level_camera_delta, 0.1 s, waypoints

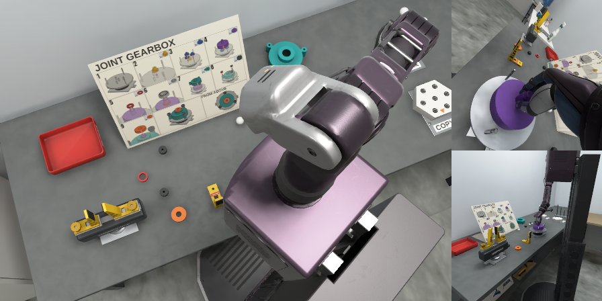R 153 1108 355, -4 100 -3, -99 -4 -12, 12, tips 16 25 104, 20 50 106, 5 48 105, -8 36 47, -18 35 43. Base. Camera 1207, 0 95 32, 100 0 0

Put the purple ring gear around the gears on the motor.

R500502499500487500489t500522492i497482493m500494498r500499500l500500500 B500500499
